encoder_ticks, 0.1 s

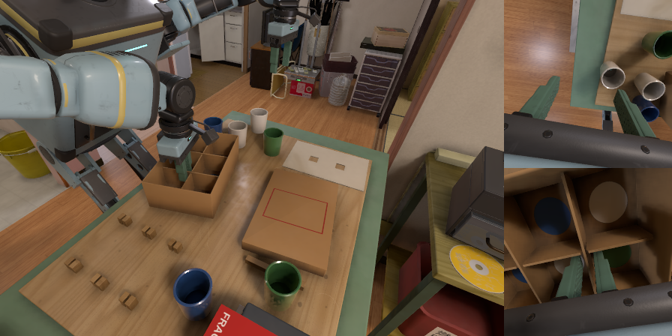R joints 138 30 -114 119 -83 70 69, 422 -111 63, 0 0 -100, 25 -97 0, 16. L joints 151 55 -106 103 109 -95 42, 491 306 223, 0 0 -100, -9 -100 0, 74. Torso joints 361. Base. Camera 763 -464 477, -32 70 -64, 90 44 4
3623,2393,749,3400,1105,2841,2838,16,3767,2674,839,3224,3285,965,2520,74,361,0,0,2048

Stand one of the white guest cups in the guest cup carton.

3653,2405,772,3402,1145,2868,2821,17,3737,2664,819,3296,3265,1029,2539,74,361,0,0,2048
